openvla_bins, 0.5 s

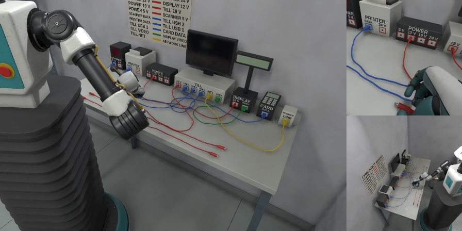R -223 -96 1210, -42 55 72, 54 -48 69, 13, tips 17 27 107, 18 67 108, 7 43 74, -10 40 66, -21 39 60. Base. Camera 695, 3 -81 -59

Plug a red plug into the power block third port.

138 151 155 127 136 133 36 128 128 128 128 128 128 128 128 128 128 128 128 128 128 128 128 128 128
